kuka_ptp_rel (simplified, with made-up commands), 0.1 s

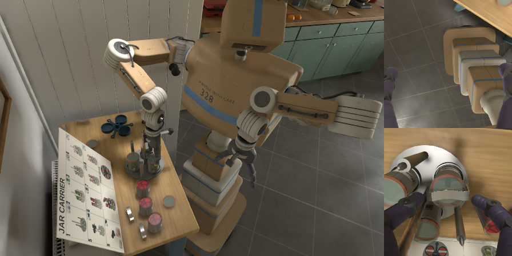R joints 105 15 -117 114 -63 3 126, 326 -151 106, 0 -1 -100, 49 87 0, 61, tips 0 -39 146, 0 38 146. L joints 133 28 -107 129 -70 31 -80, 295 197 273, 0 0 -100, -1 -100 0, 126, tips 0 75 146, 0 -74 147. Torso joints 529. Base. Camera 817 322 955, -61 -37 -70, -60 79 10

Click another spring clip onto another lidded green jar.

R: PTP_REL {A1 2.72, A2 0.95, A3 2.37, A4 1.10, A5 -1.75, A6 3.22, A7 3.51}
R: GRIP(62.2)
R: SET_index({index_x 0.0, index_y 0.6, index_z 1.0})
